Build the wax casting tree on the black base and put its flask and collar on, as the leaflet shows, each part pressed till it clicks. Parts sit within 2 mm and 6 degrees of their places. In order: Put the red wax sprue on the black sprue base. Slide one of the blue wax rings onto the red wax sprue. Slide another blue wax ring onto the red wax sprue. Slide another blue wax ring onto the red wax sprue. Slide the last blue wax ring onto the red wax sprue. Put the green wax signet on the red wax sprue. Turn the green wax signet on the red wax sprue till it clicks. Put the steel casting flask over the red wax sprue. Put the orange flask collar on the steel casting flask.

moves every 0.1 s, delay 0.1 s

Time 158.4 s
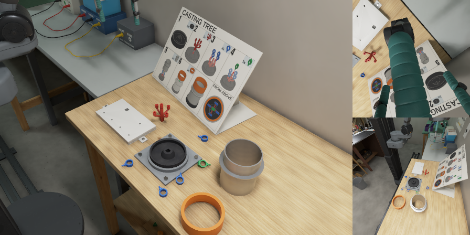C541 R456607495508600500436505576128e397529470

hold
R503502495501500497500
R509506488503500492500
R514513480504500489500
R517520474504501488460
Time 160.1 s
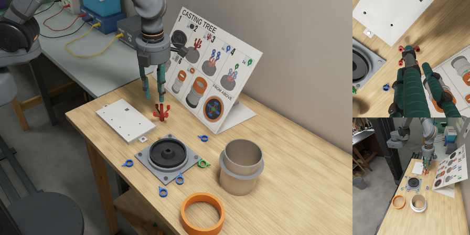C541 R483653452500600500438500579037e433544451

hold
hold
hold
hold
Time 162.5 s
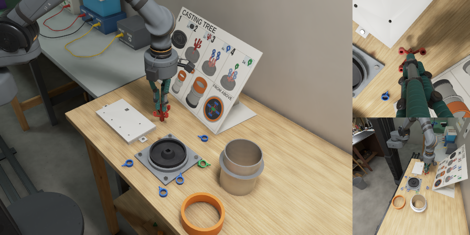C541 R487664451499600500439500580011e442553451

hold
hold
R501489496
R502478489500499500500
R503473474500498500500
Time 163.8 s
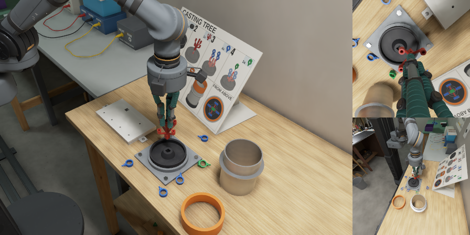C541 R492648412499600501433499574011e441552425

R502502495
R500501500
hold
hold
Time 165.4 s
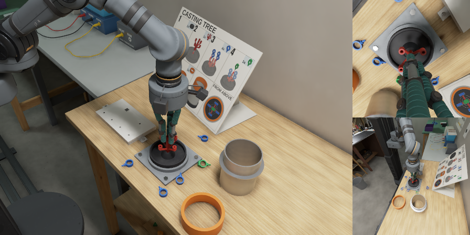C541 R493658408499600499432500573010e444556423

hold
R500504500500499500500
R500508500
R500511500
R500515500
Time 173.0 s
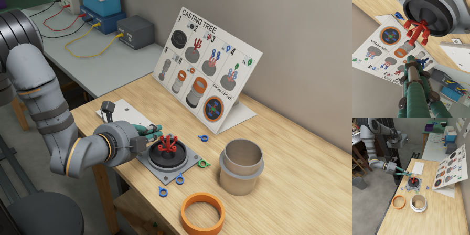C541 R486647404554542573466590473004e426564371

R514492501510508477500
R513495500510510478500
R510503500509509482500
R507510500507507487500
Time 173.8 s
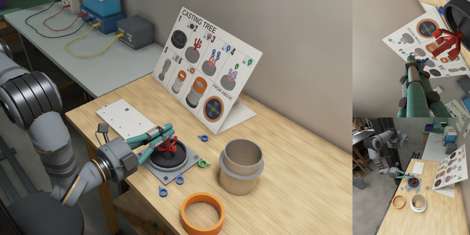C541 R493647404575499566505600495004e430590363

hold
R500504500499501499500
R499507500498501498500
R499507500499501499500
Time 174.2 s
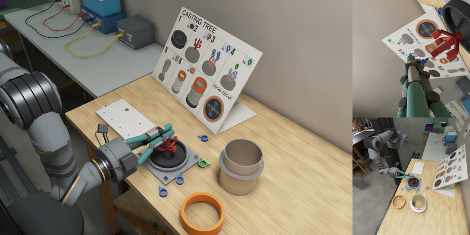C541 R493648404575500566506600494004e430590363

R500505500
R500505500
R500505500
R500504500
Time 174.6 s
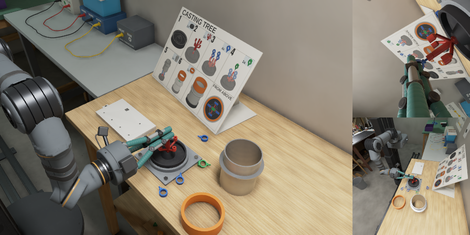C541 R493650404576499565506600494004e430593363

hold
hold
hold
R500500499
R501501498500500500510
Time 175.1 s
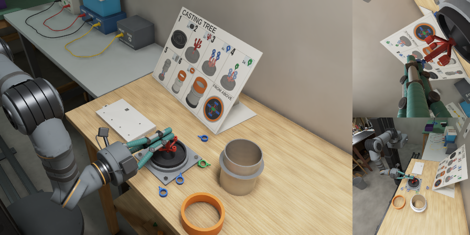C541 R493651404576500565506600494004e430594363

R501501498500500500507
hold
hold
hold
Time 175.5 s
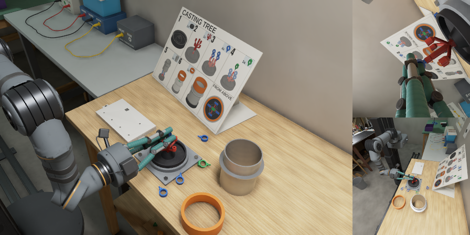C541 R493651404576500565506600494013e430594363

hold
R496500497
R492500493
R489500490
R490498492499499500509
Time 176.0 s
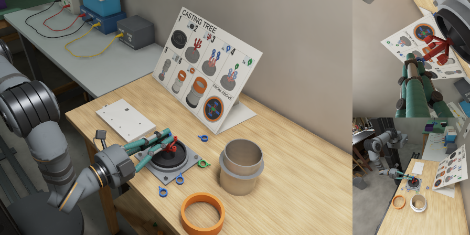C541 R492651402576500565506600494013e429594362

R495492496495497503500
R499487502490493507500
R501486505486490511500
R502488506483489514500
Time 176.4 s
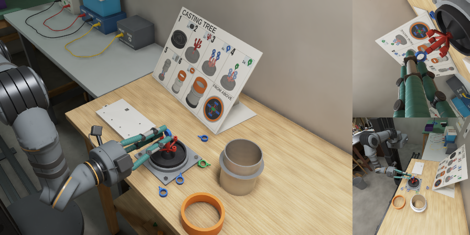C541 R489648401571512570500599484022e426585361

R503490505482489516500e499449523
R503491505483489516500e500457526
R502492503483490516500
R504494504482491516500
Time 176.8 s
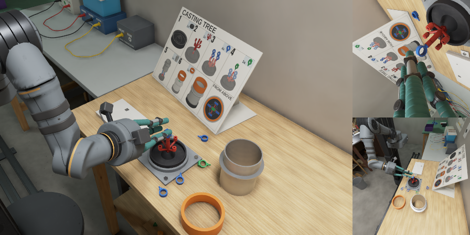C541 R490643403552545572483589457022e426564371

R504494506481493516500
R504494504480495516500
R503495504479496515500
R503496504479496515500
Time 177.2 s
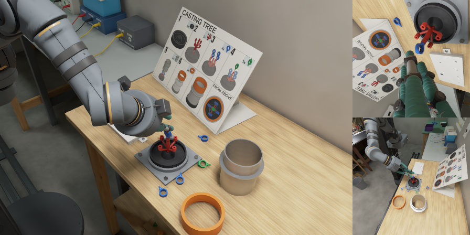C541 R491641404534571561471570435022e428552385

R503498504478497514500
R503499503477497512500
R503500503476496511500
R502502502476496511500
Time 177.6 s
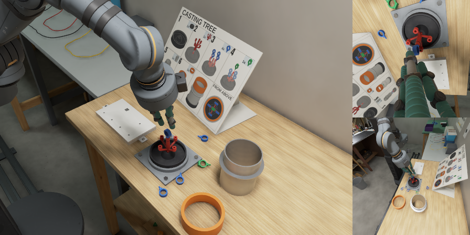C541 R493639406514594531464534413022e432548401

R502507502478496510500
R501511502481496508500
R500509501488497505500
hold
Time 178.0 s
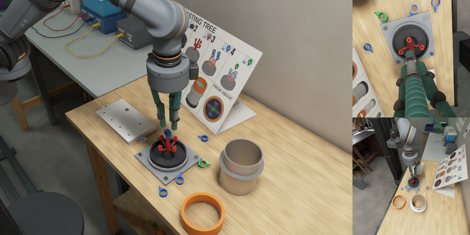C541 R494641406501600502466502406022e438549416

R498502499
hold
hold
hold
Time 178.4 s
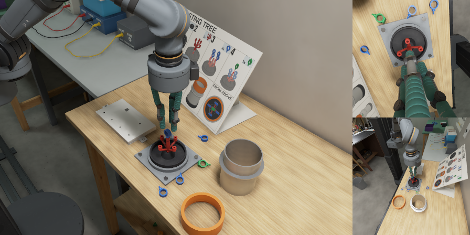C541 R494642406501600500467500406022e439550417

R499510501500499501500
R499519501500497501500
R500518501
R500511500
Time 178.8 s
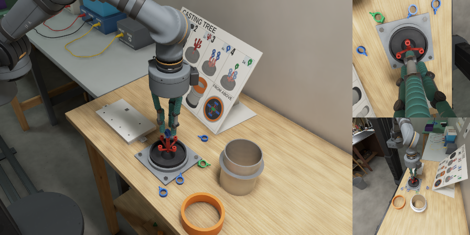C541 R494647406499600500469500405022e441552417

R499505500
hold
hold
R501500500500500500478
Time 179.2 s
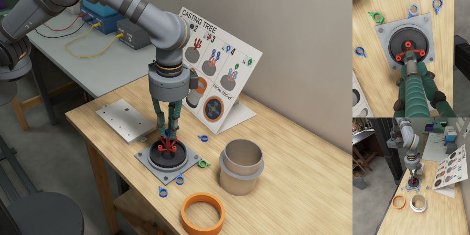C541 R494649406500600500469500405022e441553417

hold
hold
hold
hold
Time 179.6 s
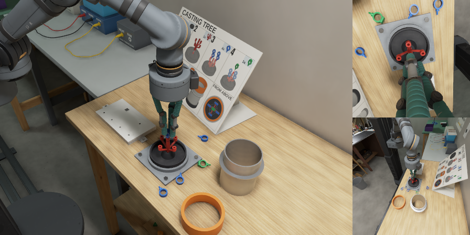C541 R494649406500600500469500405012e441553417

hold
hold
hold
R500497500
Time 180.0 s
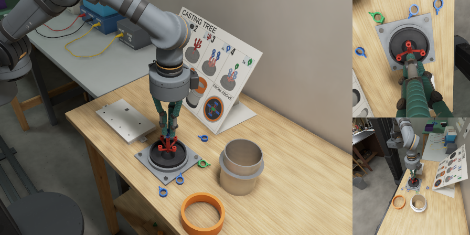C541 R494649407500600500469500405011e441553417

R500493500
R500491500
R500492500
R502494502
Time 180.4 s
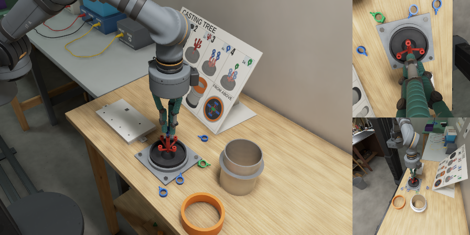C541 R494646406500600500469500405011e441552417

R505497504
R509501508500502500500
R512505510500503500500
R511510509
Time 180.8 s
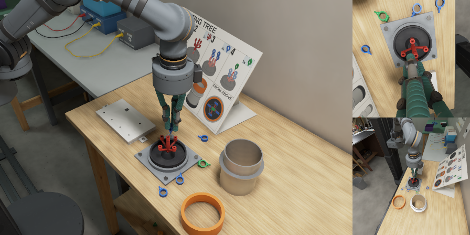C541 R497646409499600500467500405011e442553419

R508512506500501500500
R504508503
hold
hold
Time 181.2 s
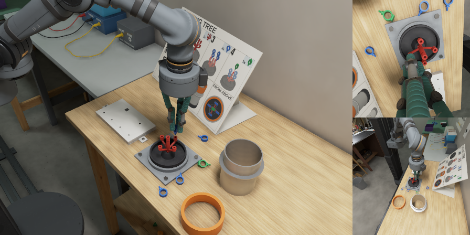C541 R500650411499600500466500406011e445557420

hold
hold
R500504499501500500500
R500507499502500501500
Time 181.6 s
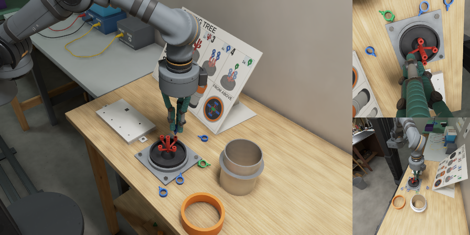C541 R500650411499600500466500406011e445557420

R500507499
R500506500501500500500
R500506501
R500505500
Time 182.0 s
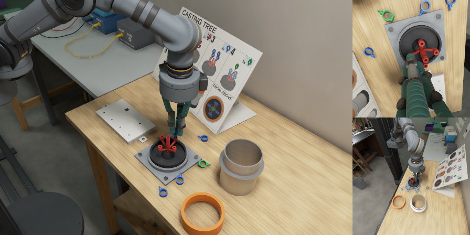C541 R500653411499600502466502406011e446559419

R500504500
hold
hold
hold
R500503500
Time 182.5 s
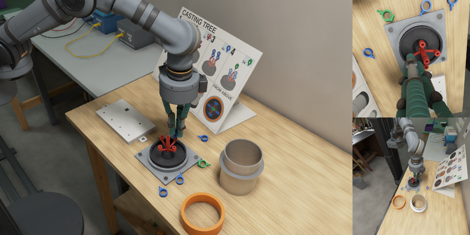C541 R500654411499600502466502406011e447559419

R500507500
R500510500
R500513500
hold
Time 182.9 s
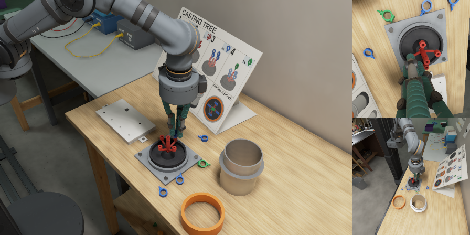C541 R500654411499600502466502406011e447560419

hold
R500506499
R500500499
R500497499
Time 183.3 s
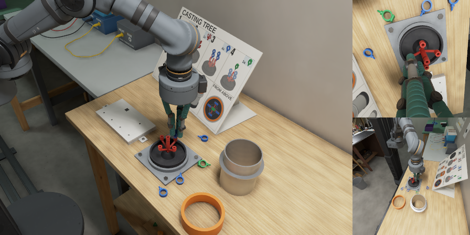C541 R500654411499600502466502406011e447560419

R499495500
R499496500
hold
hold
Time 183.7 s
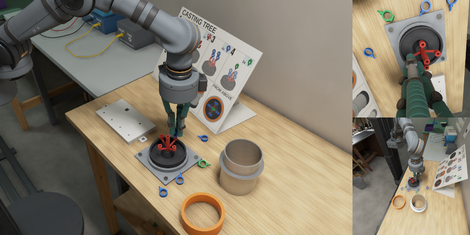C541 R500653411499600502466502406011e446559419

R500501500500500500510
R500503500500500500509
hold
hold
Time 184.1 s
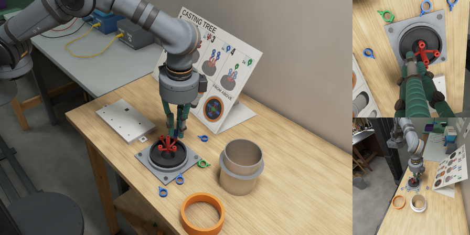C541 R500654411499600502466502406020e446559419

hold
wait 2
R500496500
R500491500
R500487500
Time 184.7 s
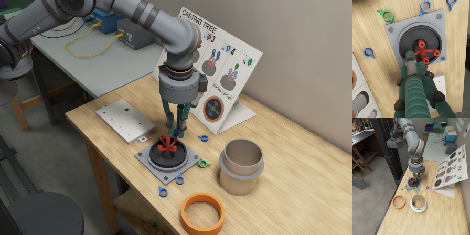C541 R500653411499600502466502406020e446559419

R500486500500500500493
R500483500
R500481500
R500487500
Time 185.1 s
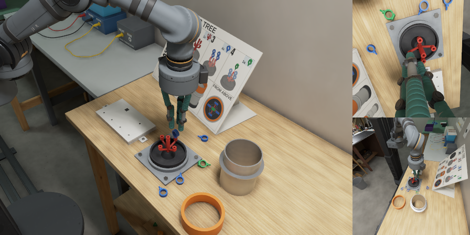C541 R500646411499600502466502406013e445557419

hold
hold
hold
hold
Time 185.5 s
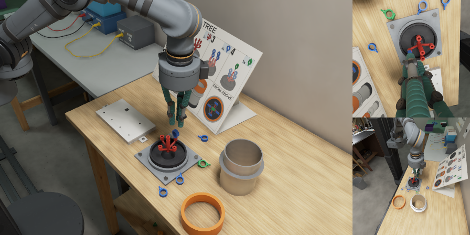C541 R500644411499600502466502406013e444556419

B500499500
B500490500
R500500500 B500475500
B500460501
B501453501
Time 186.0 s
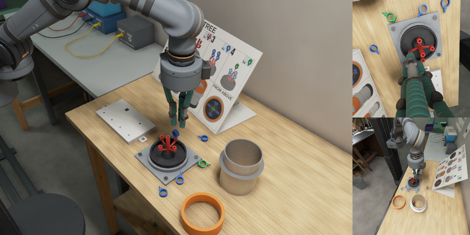C541 R502643408499600502466501406013e447556416

B501453500
B500462500
B500477500
hold
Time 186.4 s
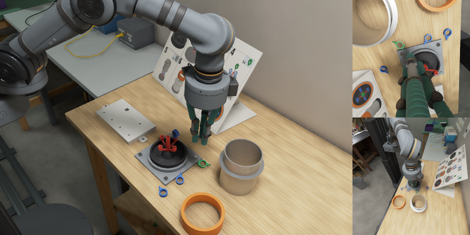C541 R515644394499600502466502406013e460556402

hold
hold
hold
hold
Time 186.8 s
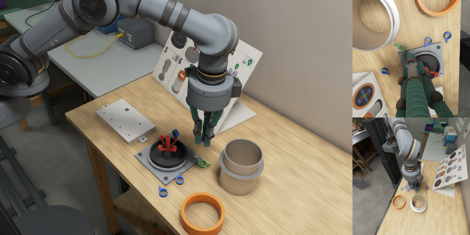C541 R517643393499600502466502406013e462556401

hold
hold
R494503496501497500500
R487509491502494500500
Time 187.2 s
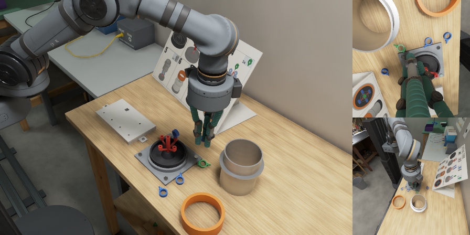C541 R517644392499600502466502406013e462556400

R481519486502491500500
R477529485503490500500
R476536485503490500500
R478537486503490500500
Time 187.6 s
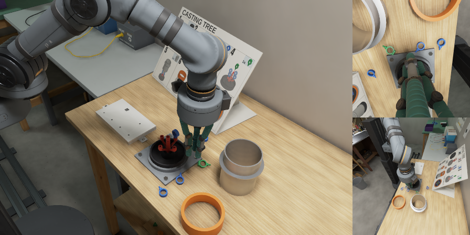C541 R509652387498600505478505403013e459554395

R483532489502492500500
R489525493502495500500
R495514497501497500500
R498506499
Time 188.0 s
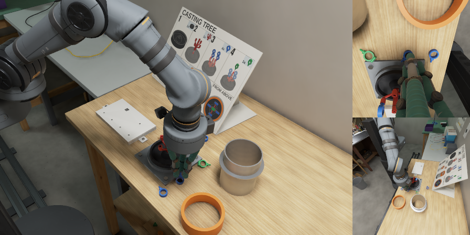C541 R503665382497600508489508401013e460557389

hold
hold
hold
R500506499496501499500
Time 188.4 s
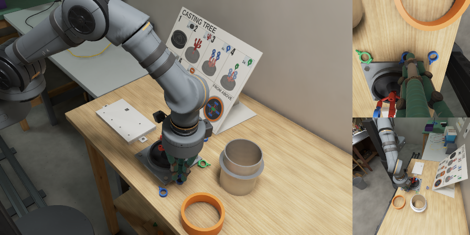C541 R502667382497600509491508401013e460557389

R500512499492501497500
R500514501493501498500
R500514500496501499500
R499513499
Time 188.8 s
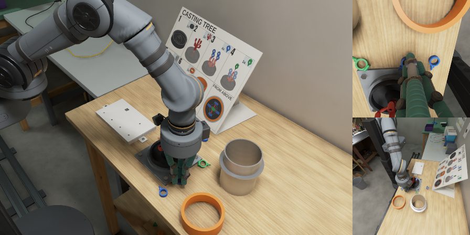C541 R502672382500600500489500401013e461557392

R499511499
R500507500
R500505500
hold
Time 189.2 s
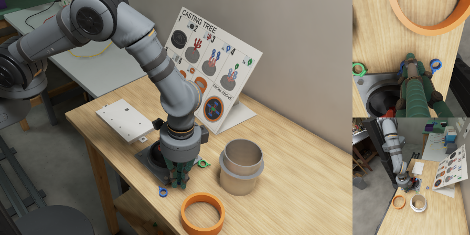C541 R502676382500600500489500401013e462559392

R500505499500500500487
hold
hold
hold
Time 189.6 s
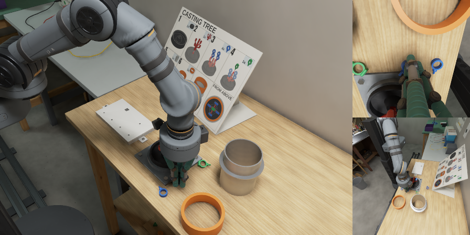C541 R502676382501600500489500401005e462559392

hold
hold
hold
hold
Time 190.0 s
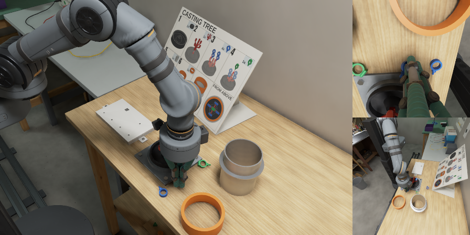C541 R502676381501600500489500401002e462559392

hold
hold
R500505500500500501510
R500505500500500501507
hold
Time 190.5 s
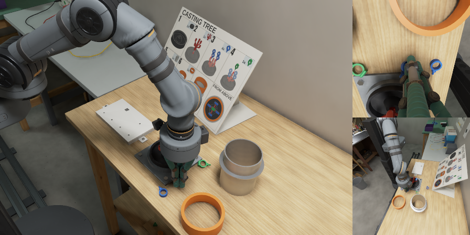C541 R502676381501600500489500401003e462560392

hold
hold
hold
R500498498
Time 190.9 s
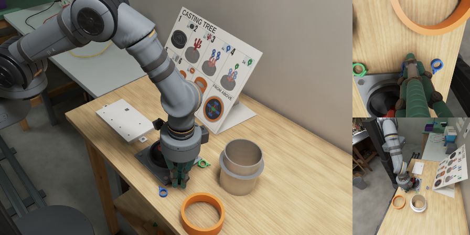C541 R502676382500600500489500401012e463560392

R500491498
R500485499
R499482501
R500483501
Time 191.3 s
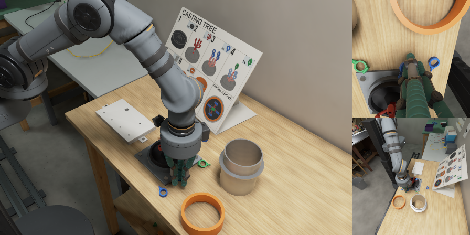C541 R502672381500600500489500401013e461558393

R501485500
R500491500
R500498500500499500500
R500502500
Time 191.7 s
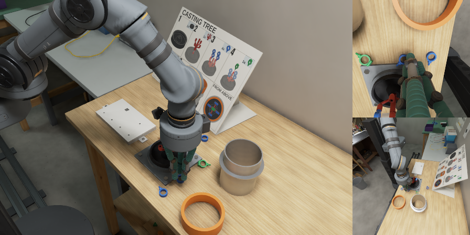C541 R502666381500600500489500401013e459554393

R500502500
hold
hold
R501508503500514500500
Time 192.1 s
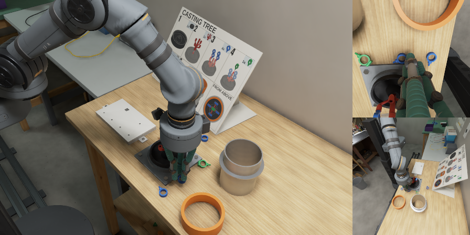C541 R502667381500600500490500401013e459554393

R502516505500525500500
R502519505500521500500
R501517503500511500500
R500514501500505500500
